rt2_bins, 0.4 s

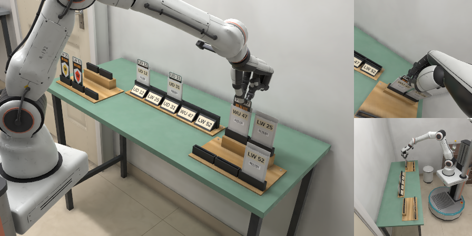R 535 -486 214, 9 -4 -100, 93 -34 10, 0, tips 22 58 176, 36 73 178, 11 74 177, -14 57 87, -29 54 77. Base. Camera -580 -690 770, 81 32 -50, 39 -92 5

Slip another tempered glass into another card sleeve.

0 128 128 122 128 128 128 255 127 121 133 129 132 130 129 131 130 128 128 128 126 128 128 128 128 128
